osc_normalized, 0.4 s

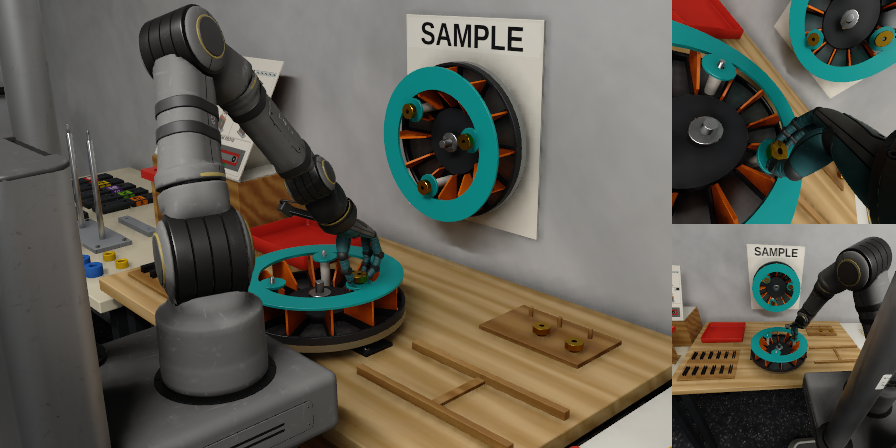R 445 180 912, 0 0 -100, 100 6 0, 23, tips 12 21 104, 18 57 105, 3 57 105. Base. Camera -383 -813 1430, 59 74 -31, 78 -63 -4

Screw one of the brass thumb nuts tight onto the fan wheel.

[0.001, -0.002, 0.007, 0.003, 0.003, -0.543, 0.84, 0.007, 0.054, -0.027, 0.001, -0.039, -0.015, 0.006, -0.026, -0.009, 0.000, 0.000, 0.000]
